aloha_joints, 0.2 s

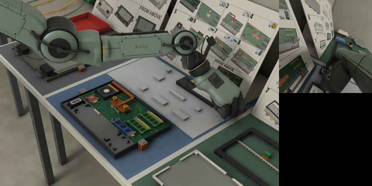R joints 5 46 42 -29 -59 75, 859 -137 5, 25 11 -96, 41 -91 0, 6, tips 23 37 128, 24 72 130, 8 52 83, -13 49 74. Torso joints 618. Base. Camera 351 -1024 790, 21 79 -58, 96 -27 -3
[0.089, 0.799, 0.726, -0.513, -1.022, 1.313, 0.06, 0.023, 0.037, 0.128, 0.024, 0.072, 0.130, 0.008, 0.052, 0.083, -0.013, 0.049, 0.074, 0.618, 0.000, 0.000, 0.000]

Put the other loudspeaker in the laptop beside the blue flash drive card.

[0.089, 0.800, 0.723, -0.515, -1.020, 1.315, 0.00, 0.023, 0.046, 0.124, 0.025, 0.063, 0.126, 0.008, 0.052, 0.079, -0.013, 0.050, 0.071, 0.618, 0.000, 0.000, 0.000]
